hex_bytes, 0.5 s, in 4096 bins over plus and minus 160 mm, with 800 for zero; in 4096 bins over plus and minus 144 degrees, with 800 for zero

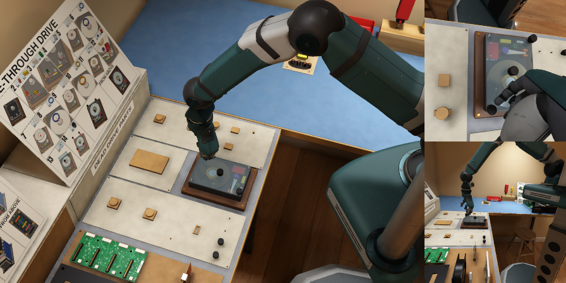R -34 1060 832, -29 80 53, 38 60 -70, 49, tips 15 3 124, 15 90 125, 6 44 74. Base. Camera 1145, 0 79 62, 100 0 0

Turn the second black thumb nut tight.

7CD80D7F480175F729802800800800800800800800800800800800800
